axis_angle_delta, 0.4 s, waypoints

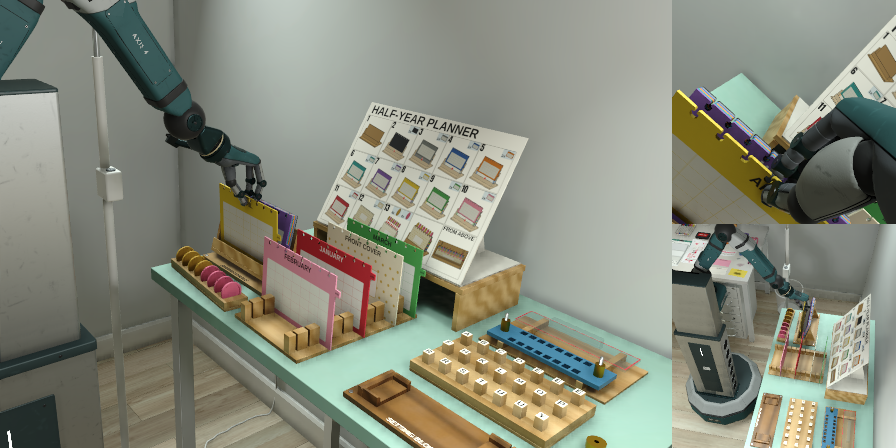R 87 -556 173, 1 -17 -99, 1 -99 17, 0, tips 15 41 124, 21 52 125, 3 53 125. Base. Camera -1017 174 603, 70 -63 -34, -65 -76 5

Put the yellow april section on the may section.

position: 0.2 -0.7 -1.2; rotation: -0.08 0.09 -0.99 0.6; thumb: 0.4 3.4 -1.9; index: -0.2 -2.3 -1.3; middle: 0.2 -1.2 -0.7
base: 0.0 0.0 0.0
